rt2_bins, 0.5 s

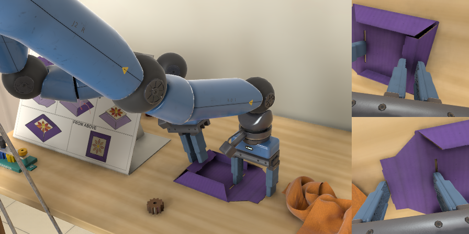R 566 -11 12, -1 2 -100, -56 83 2, 74. L 480 116 36, 16 -23 -96, -54 79 -28, 18. Base. Camera 131 -884 710, 25 84 -47, 94 -32 -7

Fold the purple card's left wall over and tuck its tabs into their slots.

0 128 128 128 128 128 128 52 125 132 126 128 128 128 207 128 128 128
